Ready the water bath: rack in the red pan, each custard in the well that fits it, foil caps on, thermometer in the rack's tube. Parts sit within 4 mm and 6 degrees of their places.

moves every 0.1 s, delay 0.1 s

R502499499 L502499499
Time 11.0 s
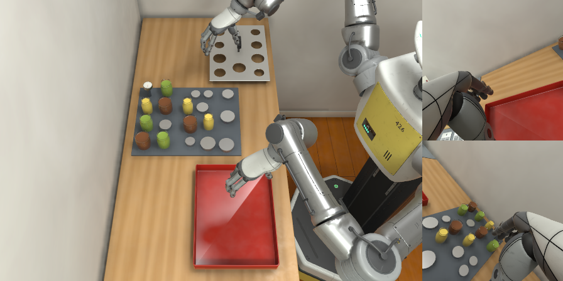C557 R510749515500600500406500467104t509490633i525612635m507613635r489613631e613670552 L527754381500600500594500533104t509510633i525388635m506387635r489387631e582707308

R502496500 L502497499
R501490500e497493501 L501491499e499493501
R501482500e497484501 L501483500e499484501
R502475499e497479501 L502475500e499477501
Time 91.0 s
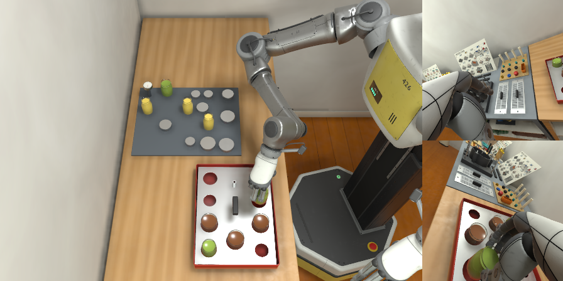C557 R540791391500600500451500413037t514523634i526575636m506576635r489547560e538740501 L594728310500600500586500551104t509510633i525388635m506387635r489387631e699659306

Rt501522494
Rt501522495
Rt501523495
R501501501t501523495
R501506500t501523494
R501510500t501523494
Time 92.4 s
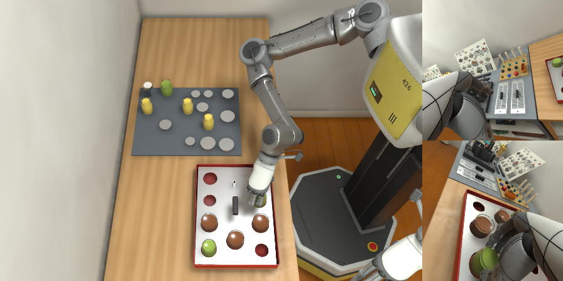C557 R540801391500600500451500413037t514523634i526575636m506576635r489547560e541747502 L594728310500600500586500551104t509510633i525388635m506387635r489387631e699659306

Rt500523494
Rt500522494
Rt500522495
Rt500523494
Rt500512498i499494499m500495499
Rt500501500i500500501m500500501
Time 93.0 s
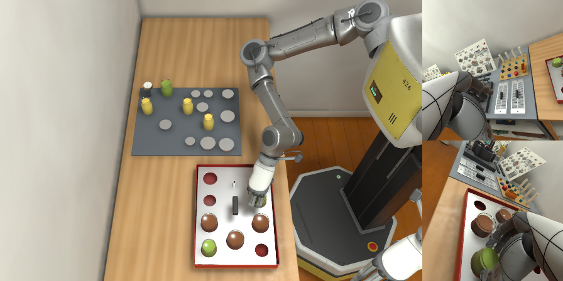C557 R540803391500600500452500413037t514523634i526575636m506576635r489547560e541748502 L594728310500600500586500551104t509510633i525388635m506387635r489387631e699659306

R501499502t500499500i500501500m500501500
hold
Rt500499500i500501499m500501499
hold
Rt499496500i500505500m500505500r500500501
Rt499493500i499509500m500508500r500498505
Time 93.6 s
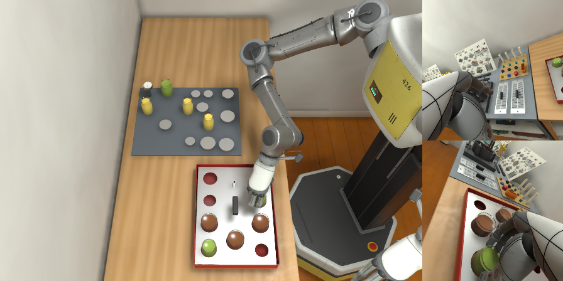C557 R540803391500600500451500413042t514520634i526577636m506578635r489547560e541748502 L594728310500600500586500551104t509510633i525388635m506387635r489387631e699659306

R500494501t499491500i499511500m500510500r500497507e496494498
R500484501t499494500m500507500r500497507e493488498
R496477507500501500500t500498500i500504500r500499506e492484505
R489475518e493481517
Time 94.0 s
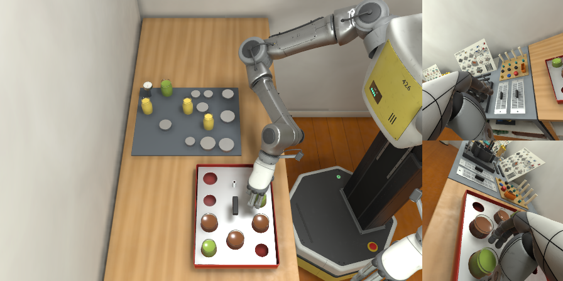C557 R540799391500600500451500413061t512512634i525589636m506589635r489543568e540746502 L594728310500600500586500551104t509510633i525388635m506387635r489387631e699659306

R480478532500501500500e495479531
R473482543500501500500r500500501e497475541
R469487548500501500500
R468491549500502500500
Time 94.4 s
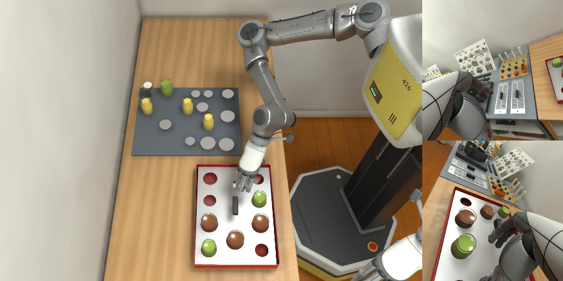C557 R531791405500600500450500413062t512512634i526589636m506589635r489544571e538737513 L594728310500600500586500551104t509510633i525388635m506387635r489387631e699659306

R468494549500502500500
R467495550500502500500
R467496550500503499500
R468497550500503499500e511475535
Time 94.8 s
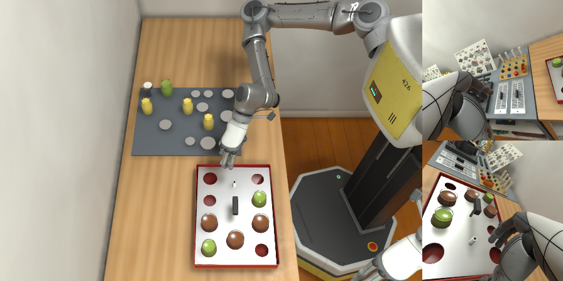C557 R517788425500600500448500415062t512512634i526589636m506589635r489543571e541729532 L594728310500600500586500551104t509510633i525388635m506387635r489387631e699659306

R468498550500503500500e512476532
R467498550e513476530
R467498550500503500500e512477525
R467498550501503500500
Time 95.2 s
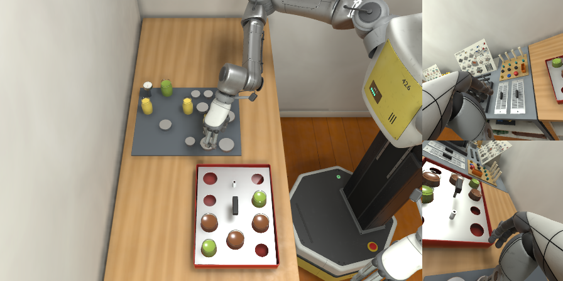C557 R504788445500600500445500417062t512512634i526589636m506589635r489543571e547719546 L594728310500600500586500551104t509510633i525388635m506387635r489387631e699659306

R467499550500503500500
R468499549500503500500
R468500550
R468500550501502500500
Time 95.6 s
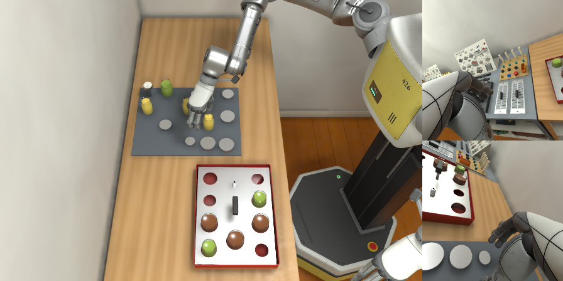C557 R490788465501600500441500419062t512512634i526589636m506589635r489543571e551711555 L593728310500600500586500551104t509510633i525388635m506387635r489387631e699659306

R467500549500503501500
R468500549500503501500
R468501549500503500500
R468501550501502500500
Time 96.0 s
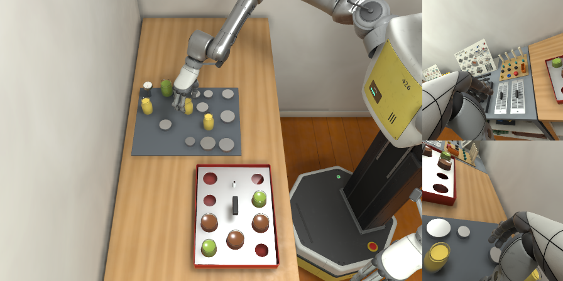C557 R476788486500600499439499421062t512512634i526589636m506589635r489543571e554705558 L593728310500600500586500551104t509510633i525388635m506387635r489387631e699659306

R467502549501502500500
R468503549501502500500e495508493
R469505547501502500500e492512489
R470507545501502501500e488517485
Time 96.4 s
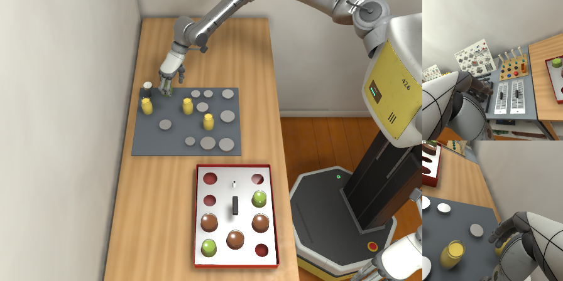C557 R464790503501600500437500423062t512512634i526589636m506589635r489543571e553707557 L593728310500600500586500551104t509510633i525388635m506387635r489387631e699659306

R477510536
R487513522
R495512510
hold
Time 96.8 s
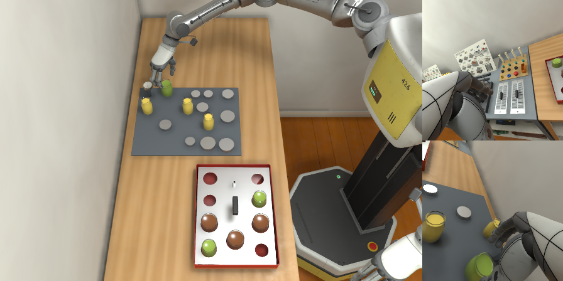C557 R454795518500600500435500424062t512512634i526589636m506589635r489543571e550714552 L593728310500600500586500551104t509510633i525388635m506387635r489387631e699659306

hold
hold
R501499500
R500500500t500501500i500499500m500498500
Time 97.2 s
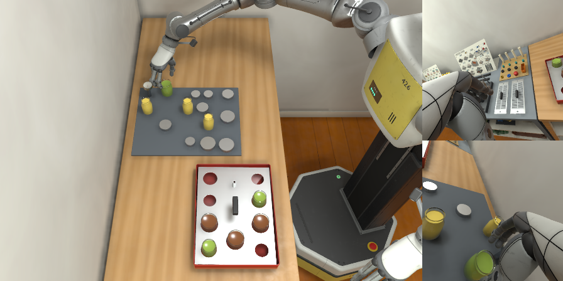C557 R454795519500600500435500424062t512512634i526589636m506589635r489543571e549715551 L594728310500600500586500551104t509510633i525388635m506387635r489387631e699659306

R500506501t501504500i500495500m500495500
R501512502
R502514501t501504500i500495500m500495500
R502511501t501504500i500495500m500495500
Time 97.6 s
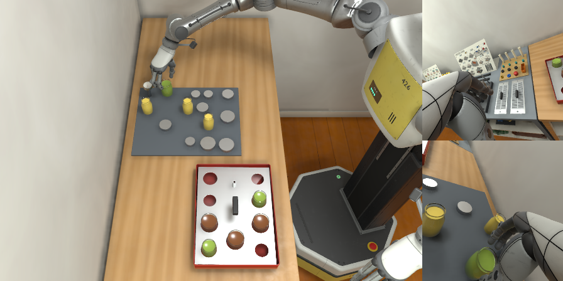C557 R454799519500600500435500424054t513515634i526585636m506585635r489543571e549717550 L593728310500600500586500551104t509510633i525388635m506387635r489387631e699659306

R501505500t501504500i500494500m500495500
R501501500t501504500i500494500m500495500
Rt501504500i500494500m500495500
Rt501505500i500499500m500495500
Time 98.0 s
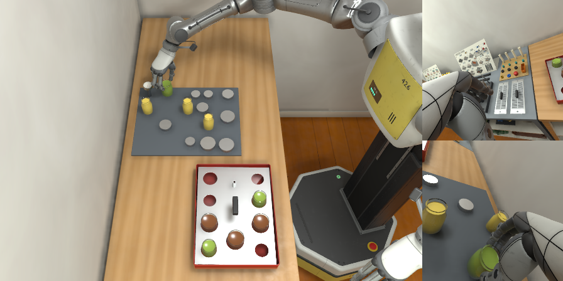C557 R454801519500600500435500424042t514520634i526578636m506578635r489543571e549719549 L593728310500600500586500551104t509510633i525388635m506387635r489387631e699659306

Rt501505500m500495500
Rt500504499i500496499m500498499
Rt501511498i499492499m500495498r500500498
Rt501516497i499490498m500492497r500500497
Rt501516497r500500497
Rt501517496i499491498m500492497r500500497
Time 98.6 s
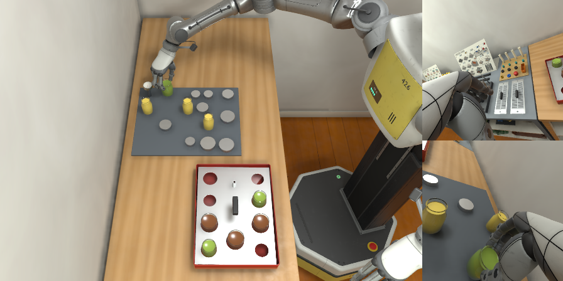C557 R454801519500600500435500424038t514522634i526576636m506576635r489544569e549719549 L593728310500600500586500551104t509510633i525388635m506387635r489387631e699659306

Rt501518496i499491498r500500497
R501497500t501518496r500500497
R501491500t501518496i499490498m500492498r500500497
R502482498t501518496r500501497
R505470492t501519496r500501497
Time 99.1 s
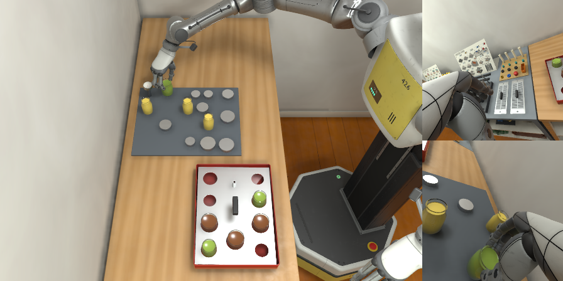C557 R453801519500600500435500424037t514523634i526576636m507575635r489544565e549718549 L593728310500600500586500551104t509510633i525388635m506387635r489387631e699659306

R508462484t501519496m500491497e503473510
R513461472t502521495i498488497m500490496r500501498
R518465461499499500500t502522494m500489496
R521473452t502523494r500501499
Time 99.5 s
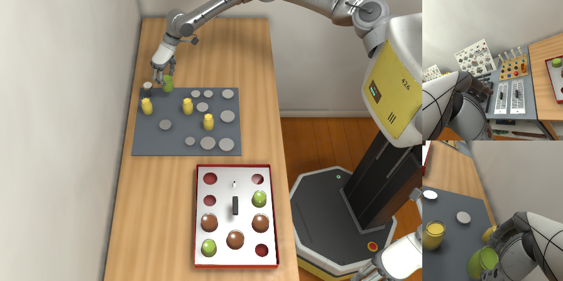C557 R455789515500600501435500424037t514523634i526576636m507575635r489545562e551708554 L593728310500600500586500551104t509510633i525388635m506387635r489387631e700659306

R523480449t502522495r500501499
R523486448500498499500t502522495e494488495
R523489447t502522495e494490492
R523492447499498500500t502522495e491494489
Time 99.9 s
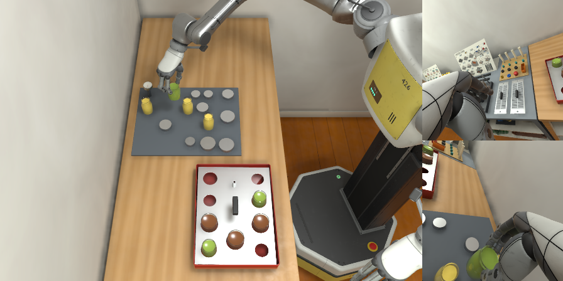C557 R465779493500600501436500423037t514523634i526576636m507575635r489546560e551701555 L593728310500600500586500551104t509510633i525388635m506387635r489387631e699659306

R524495446499498500500t502522495
R524496447t502522495
R525498447500499500500t502522495
R524499446499498500500t502523495
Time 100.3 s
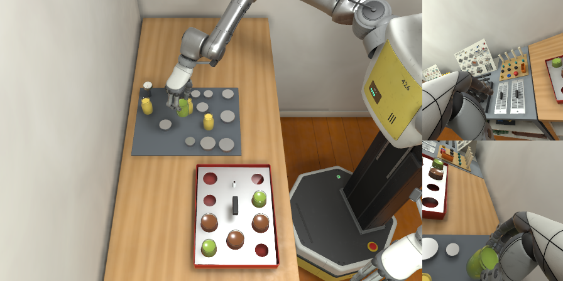C557 R474777471500600501438500421037t514523634i526576636m507575635r489546560e548700551 L593728310500600500586500551104t509510633i525388635m506387635r489387631e699659306

R524500447499498500500t502523495
R523501447t502523495
R524502447500498500500t502522494
R523503448t502523494e485514470
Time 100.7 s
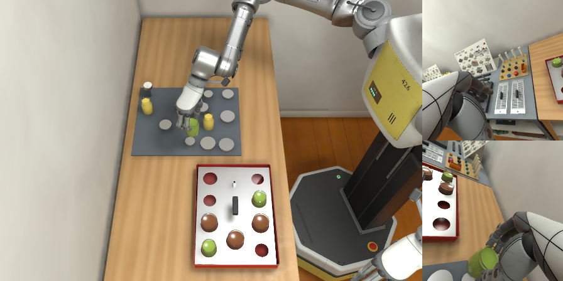C557 R483777448500600500440500420037t514523634i526576636m507575635r489546560e542705543 L593728310500600500586500551104t509510633i525388635m506387635r489387631e699659306

R524505448499498500500t502523494e485514467
R523508449t502522495
R522512451t502522495
R518516460500499501500t502522495
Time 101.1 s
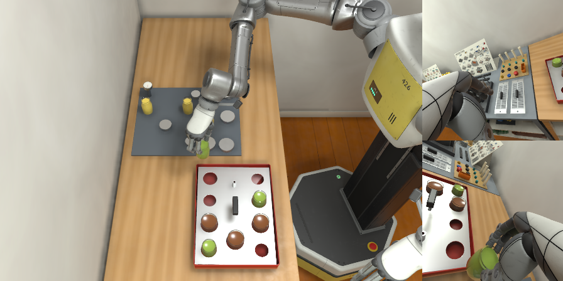C557 R491779429500600500441500419037t514523634i526576636m507575635r489546560e536712530 L594729310500600500586500551104t509510633i525388635m506387635r489387631e699659306

R514520471t502522495m499490497
R508520486t502522495
R504517496499500500500t502522494
R501509501t502522494
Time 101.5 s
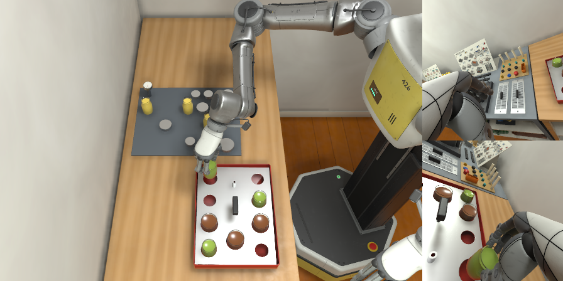C557 R498788413500600501442500418037t514523634i526576636m506575635r489546560e534721519 L593729309500600500586500551104t509510633i525388635m506387635r489387631e699659306

R501503502t502522494
Rt502522495
Rt502522495
Rt502522495
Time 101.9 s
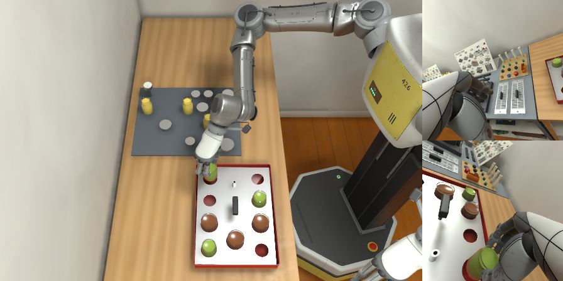C557 R498791413500600500442500418037t514523634i526576636m506575635r489546560e535723519 L594728310500600500586500551104t509510633i525388635m506387635r489387631e699659306

R500503501t502522495
R500507501t502522495
R500510501t502522495
R501510502t502522495
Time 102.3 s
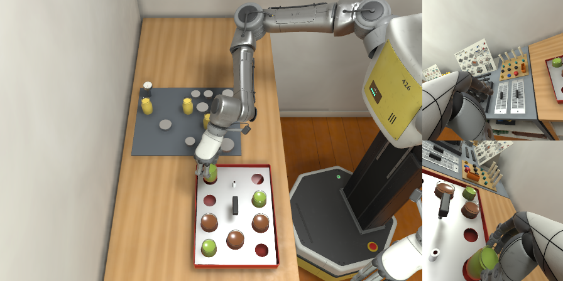C557 R498792413500600500442500418037t514523634i526576636m506575635r489546560e535724519 L594728310500600500586500551104t509510633i525388635m506387635r489387631e699659306

R501511502t502522495
R501511502t502522495
R501512501t502522495
R501514500t502522495e501506496
